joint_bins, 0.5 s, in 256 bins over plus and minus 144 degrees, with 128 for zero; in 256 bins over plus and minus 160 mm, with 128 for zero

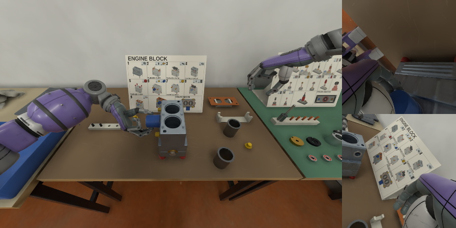R joints 129 72 -85 93 108 -69 -24, 530 -317 1043, 0 0 -100, 71 71 0, 38, tips 15 20 124, 24 73 125, 6 74 125, -10 40 66. L joints 88 47 -63 85 133 -86 145, 471 80 939, 1 -100 -2, 73 -1 69, 41, tips 16 -18 124, 24 -75 125, 6 -75 125, -10 -40 63. Torso joints 384. Base. Head 0 45. Camera 182 0 1266, 71 0 -71, 0 -100 0

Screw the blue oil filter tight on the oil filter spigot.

128 128 128 128 128 128 128 103 128 128 128 128 128 128 128 128 128 128 128 128 118 140 133 151 106 158 105 70 127 132 129 128 127 128 128 127 129 128 128 124 128 128 128 128 128 128
